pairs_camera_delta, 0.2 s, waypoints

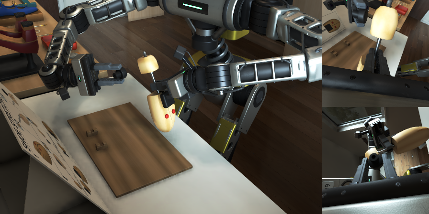R -119 -92 1031, 96 -1 -28, 14 87 47, 32. L -12 -60 1035, -73 6 68, 60 -42 68, 7. Base. Camera 1418, 0 -85 -53

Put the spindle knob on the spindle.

R: position x=+30 y=-61 z=-20 rotation rx=+39.5 ry=-11.3 rz=-38.4 grip=-31 | L: position x=+0 y=+0 z=+0 rotation rx=+0.0 ry=+0.1 rz=+0.1 grip=-6 | base forward=+0 left=+0 turn_left=+0.0
